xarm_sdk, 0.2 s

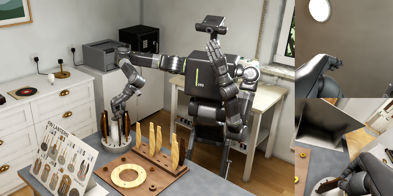R 419 -407 1075, 3 -3 -100, 65 -76 4, 0, tips 15 40 125, 16 56 126, 7 45 63, -10 42 56, -22 42 51. L 221 38 1453, -58 -62 53, -65 -4 -76, 96, tips 15 12 123, 21 -106 124, 4 -106 125, -13 -107 122, -28 -104 102. Base. Camera 1668 295 1885, -83 -35 -44, -39 92 0
right.set_servo_cartesian([419.4, -407.1, 1074.7, 177.9, -0.2, 40.2])
right.set_gripper_position(0)
right.move_thumb(14.6, 39.7, 124.6)
right.move_index(16.0, 55.6, 126.0)
right.move_middle(6.8, 44.8, 62.8)
right.move_ring(-10.0, 42.4, 56.0)
right.move_little(-22.0, 42.1, 50.7)
left.set_servo_cartesian([221.5, 38.4, 1453.2, -55.4, -22.1, 122.1])
left.set_gripper_position(850)
left.move_thumb(15.1, 12.0, 123.1)
left.move_index(21.1, -105.7, 124.2)
left.move_middle(4.0, -106.2, 125.3)
left.move_ring(-12.5, -106.9, 121.5)
left.move_little(-28.1, -104.4, 102.2)
base.move(0.0, 0.0, 0.0)

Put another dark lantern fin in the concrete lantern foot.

right.set_servo_cartesian([419.2, -407.2, 1075.0, 177.9, -0.2, 39.9])
right.move_thumb(17.0, 51.2, 121.1)
right.move_index(18.0, 43.8, 121.9)
right.move_middle(6.8, 44.8, 62.6)
right.move_ring(-10.1, 43.0, 55.9)
right.move_little(-21.6, 42.1, 50.6)
left.set_servo_cartesian([221.3, 38.1, 1453.2, -55.4, -22.1, 122.1])
base.move(0.0, 0.1, 0.0)
